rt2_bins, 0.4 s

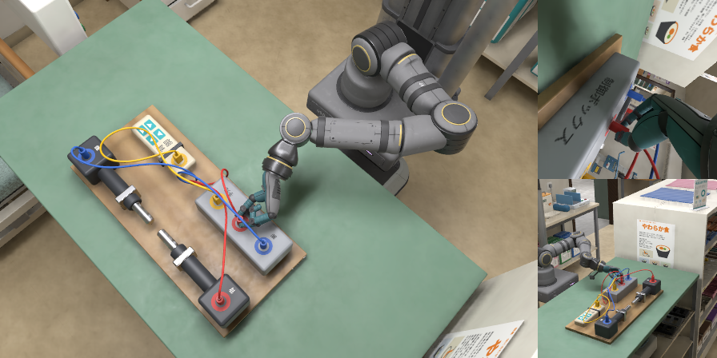R 562 58 94, 83 -34 -43, 40 92 4, 2, tips 13 29 104, 14 50 106, 6 38 53. Base. Camera 739 295 996, -29 -27 -92, -70 71 1

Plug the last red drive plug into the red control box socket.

0 128 129 126 128 128 128 238 126 109 135 125 148 137 128 128 128 128 128 128
